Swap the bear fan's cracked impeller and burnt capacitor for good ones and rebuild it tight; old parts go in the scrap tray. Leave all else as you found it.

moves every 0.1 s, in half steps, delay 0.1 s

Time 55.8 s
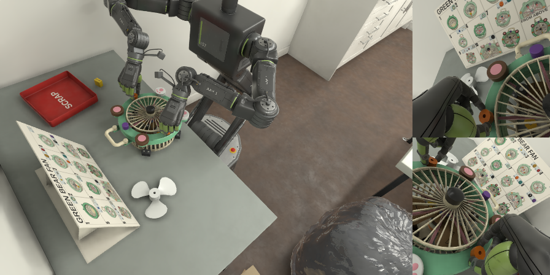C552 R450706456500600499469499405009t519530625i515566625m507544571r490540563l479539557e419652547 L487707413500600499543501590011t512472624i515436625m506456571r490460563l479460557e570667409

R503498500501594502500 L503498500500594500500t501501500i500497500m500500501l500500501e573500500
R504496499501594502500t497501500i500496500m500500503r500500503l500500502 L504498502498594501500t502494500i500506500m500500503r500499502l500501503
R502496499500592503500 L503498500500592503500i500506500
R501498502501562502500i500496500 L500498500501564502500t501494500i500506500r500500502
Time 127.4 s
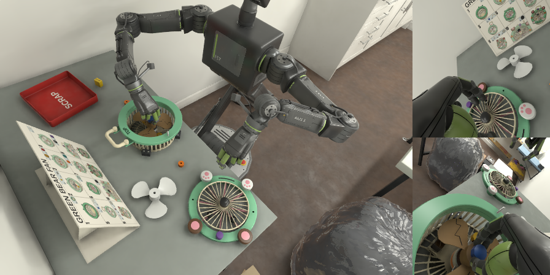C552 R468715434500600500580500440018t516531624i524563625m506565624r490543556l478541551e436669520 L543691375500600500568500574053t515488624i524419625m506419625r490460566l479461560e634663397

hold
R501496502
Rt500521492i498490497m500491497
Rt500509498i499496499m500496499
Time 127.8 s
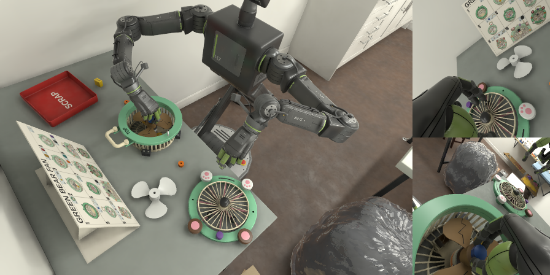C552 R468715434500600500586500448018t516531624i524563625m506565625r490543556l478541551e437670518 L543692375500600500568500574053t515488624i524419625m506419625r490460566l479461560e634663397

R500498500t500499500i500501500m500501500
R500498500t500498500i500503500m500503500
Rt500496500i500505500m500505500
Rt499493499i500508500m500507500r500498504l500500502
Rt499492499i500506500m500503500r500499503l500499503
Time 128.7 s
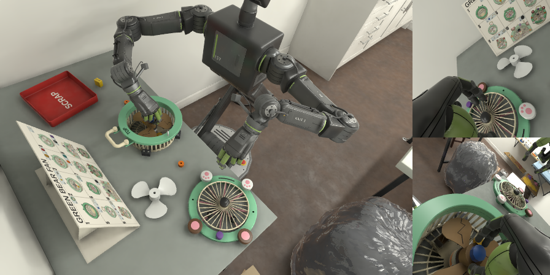C552 R468715434500600500586500449036t515521624i524572625m506571625r490541562l479539557e437670518 L543692375500600500568500574053t515488624i524419625m506419625r490460566l479461560e634663397

R501498504500532500500r500500502l500500502
R501500504501566502500e486478547
R501498504500582503500r500499501
R502496503498582501500r500499501
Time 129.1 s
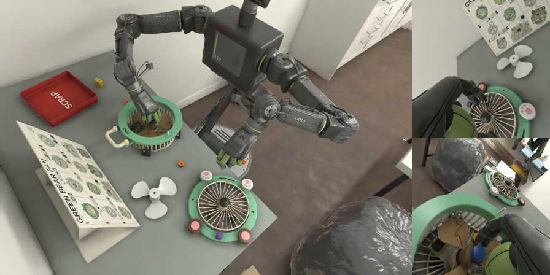C552 R468715434499600501571501430035t515521624i524572625m506572626r490541565l478539559e436668522 L543692375500600500568500574053t515488624i524419625m506419625r490460566l479461560e634663397

R501496502497578500500
R500500500500574500500e497468510
R501500502500576500500
R501498502498578501500
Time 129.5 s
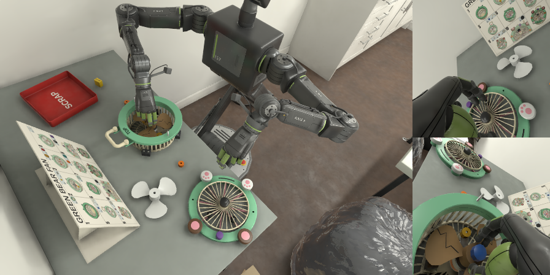C552 R468715434500600500521500402035t515521624i524572625m506572626r490540566l478540559e434662528 L543691375500600500568500574053t515488624i524419625m506419625r490460566l479461560e634663397

R501498502500580503500
R500496500501590502500
R500496500501602502500e520498423
R500498500500610503500
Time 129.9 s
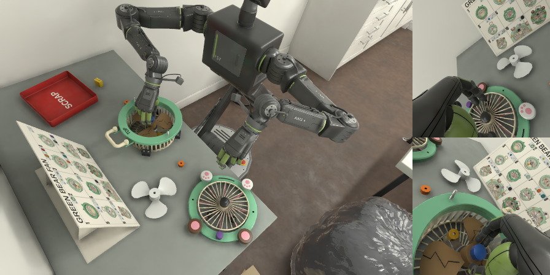C552 R469715434500600500461500408035t515521624i524572625m506572626r490540566l478540559e436661521 L543692375500600500568500574053t515488624i524419625m506419625r490460566l479461560e634663397

R502498499500616503500t500504500i500498501m500496500e543506397
R502498499501616502500t500505500i500496501m500494500e552484395 Le499502498
R500496500502614503500t500505500i500496500m500494500e559452401
R498494504502578503500t500504500i500493500m500494500
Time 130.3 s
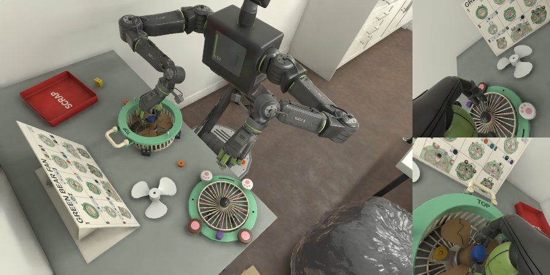C552 R469716433501600499405501468030t515524624i524570626m506568626r490540566l478540559e444660501 L543692375500600500568500574053t515488624i524419625m506419625r490460566l479461560e634663397

R499496506501534502500t500504500i500494499m500499499e520484474
Rt500504500i500494500
Rt499500500i500499500m500497499
Rt500508498i499496499m500493498
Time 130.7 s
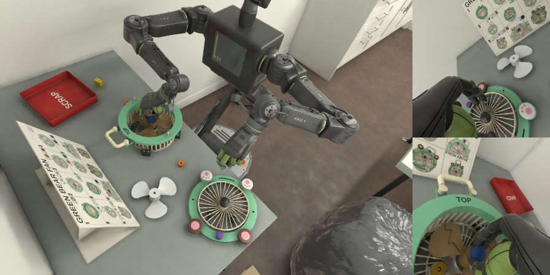C552 R469715433500600499400500503023t515528625i524564626m507567626r490540566l478540559e449654493 L543692375500600500568500574053t515488624i524419625m506419625r490460566l479461560e634663397

R501498502500496500500t501518495i498491497m499489497r500500497l500500498
R501498502500460500500t502522492i498489496m499488495l501500497
R501498504502416499500t502519494i499490497m499489496r500500497
R499498506500390497500t501516495i499492498m500491497r500500497l501501498e452484587
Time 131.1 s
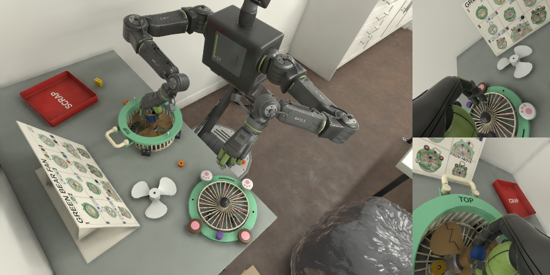C552 R469715433500600500400500490019t515530624i523563625m506565625r490540563l479540557e448654495 L543692375500600500568500574053t515488624i524419625m506419625r490460566l479461560e634663397

R499498506499384496500t500517495m500491497l500500498
R499498506500388497500t500520493i498491497m500490496r500500497l500500498e459500599
R499500506500392497500t500522492i498489496m500489496l500500498
R499500506500402497500t500523491i498488495m500488495r500501497l500501498e481498572
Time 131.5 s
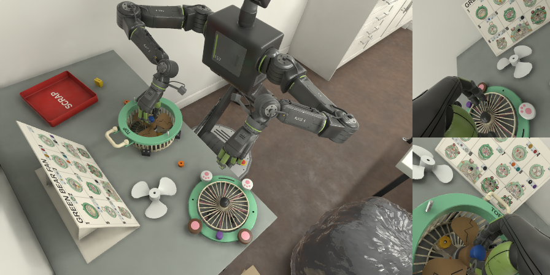C552 R469715434500600501440500420019t517530624i524563625m506564625r490540560l479540555e438652514 L543691375500600500568500574053t515488624i524419625m506419625r490460566l479461560e634663397

R498498504498416497500i498488496l500501498
R498500504499424496500r500501498l500501498
R498498504500428497500
R498498504500430497500t499523492r499501499l500501499
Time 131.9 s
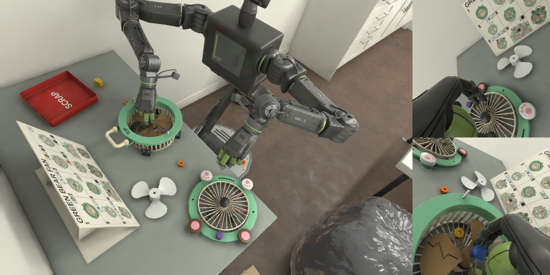C552 R469715434499600500503500400018t517530624i524563625m505564625r490541557l478541552e435652526 L543692375500600500568500574053t515488624i524419625m506419625r490460566l479461560e634663397

R500498503500432497500
R500498503500430497500e497564487
R498498501500420497500r500501499e505592468
R497498502500412497500e514580450
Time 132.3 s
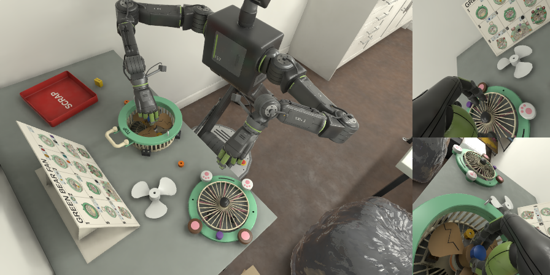C552 R468715434499600500552500415018t516530624i524562625m505564625r490542557l478542551e435660526 L543691375500600500568500574053t515488624i524419625m506419625r490460566l479461560e634663397

R498498501500428497500
R498498501502464499500
R500496503500490500500
hold
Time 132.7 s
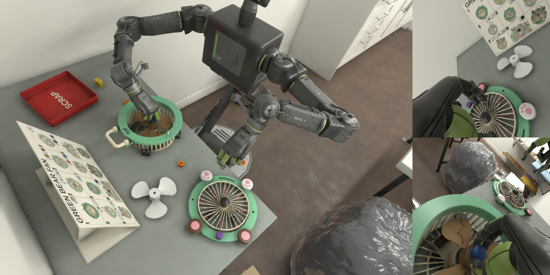C552 R468715434500600500586500448018t516530624i524562625m505564625r490543556l478542551e437670518 L543692375500600500568500574053t515488624i524419625m506419625r490460566l479461560e634662397

Rt498516495i498492498m501492498
R500498500t499508498i499496499m500496499
R500502500501500502500t501500500i500499500m500499500
Rt500498500i500502500m499502500
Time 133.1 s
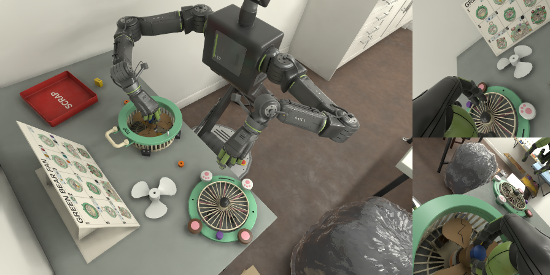C552 R468715434500600500586499449019t515529624i524563625m506565626r490543556l478542551e437670518 L543692375500600500568500574053t515488624i524419625m506419625r490460566l479461560e634662397

Rt500497500i500504500m500504500
R500502503500520500500t499494500i500509500m500508500r500499502l500499501
R500502503501558502500t499494500i500509500m501506500r500497503l501498505
R501500504500582503500t499496500i500505500r500498506l500499503e486476550
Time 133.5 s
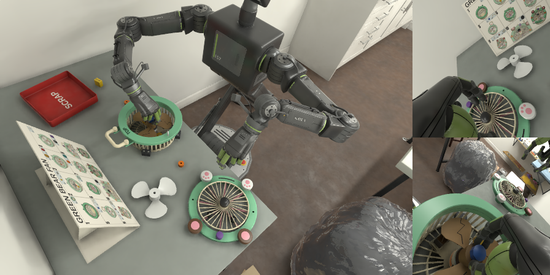C552 R468716433500600500583500444028t516525624i524567625m505569625r490542556l478542551e437670519 L543692375500600500568500574053t515488624i524419625m506419625r490460566l479461560e634662397

R502496506498584501500t500499500r500499504l501498503
R504496505498582501500i500499500l501498503
R502498503500582500500r500500502e499502511
R503500500500582500500r500500502l500500502e503538498
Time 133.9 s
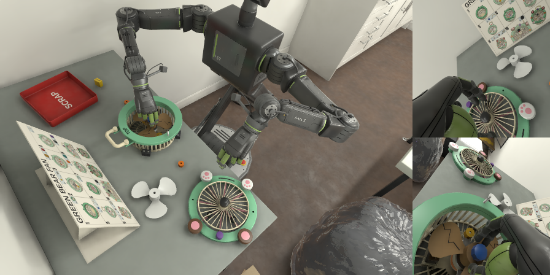C552 R468716434499600500536501407036t515521624i524573625m506572626r490540562l479539556e434665528 L543691375500600500568500574053t515488624i524419625m506419625r490460566l479461560e634662397

R500500500500584503500t500502500i500497500m500497500r500500504l500501503e509558480
R499496498500592503500t500505500i500495500m500494500e513546459
R500498500500604503500i500495500
R501496502500578503500t500504500i500494500m500494500
